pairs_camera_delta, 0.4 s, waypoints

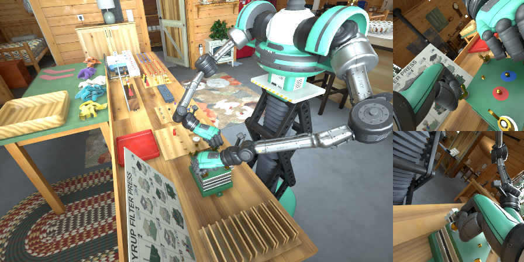R 94 72 931, 37 83 43, 84 -10 -53, 0, tips 21 44 80, 18 46 124, 6 43 75, -10 40 66, -22 39 60. L 15 159 813, -29 73 62, 93 37 -1, 0, tips 21 -44 80, 17 -46 124, 7 -44 74, -10 -40 66, -22 -38 60. Base. Camera 719, -5 -81 -58

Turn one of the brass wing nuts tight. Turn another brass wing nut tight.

R: position x=-27 y=+8 z=-9 rotation rx=-0.1 ry=+0.0 rz=+0.1 thumb thumb_x=+0 thumb_y=+0 thumb_z=+0 index index_x=-1 index_y=+3 index_z=+1 middle middle_x=+0 middle_y=+0 middle_z=+0 ring ring_x=+0 ring_y=-1 ring_z=+1 little little_x=+0 little_y=+0 little_z=+0 | L: position x=+26 y=-9 z=+11 rotation rx=+0.1 ry=+0.0 rz=+0.1 thumb thumb_x=+1 thumb_y=+0 thumb_z=+0 index index_x=-1 index_y=-5 index_z=+2 middle middle_x=+0 middle_y=+0 middle_z=+0 ring ring_x=+0 ring_y=+0 ring_z=+0 little little_x=+0 little_y=+0 little_z=+1 | base forward=+0 left=+0 turn_left=+0.0
